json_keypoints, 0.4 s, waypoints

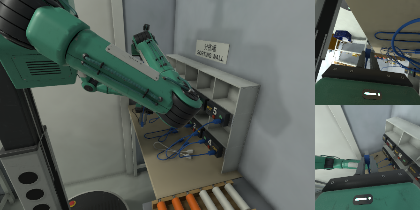R 447 159 464, 25 87 -42, 96 -27 0, 15. L 418 119 82, -36 -74 -56, 91 -41 -5, 15. Base. Camera 190 -742 605, 32 85 -42, 94 -35 1
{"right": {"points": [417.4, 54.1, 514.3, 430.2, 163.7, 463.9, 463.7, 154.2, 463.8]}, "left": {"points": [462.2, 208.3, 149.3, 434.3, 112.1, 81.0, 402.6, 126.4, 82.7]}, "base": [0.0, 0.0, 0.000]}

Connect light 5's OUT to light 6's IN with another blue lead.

{"right": {"points": [415.7, 34.5, 499.0, 444.1, 138.3, 445.0, 463.2, 131.0, 444.9]}, "left": {"points": [476.3, 198.2, 177.7, 438.5, 112.2, 102.3, 420.9, 121.6, 103.0]}}
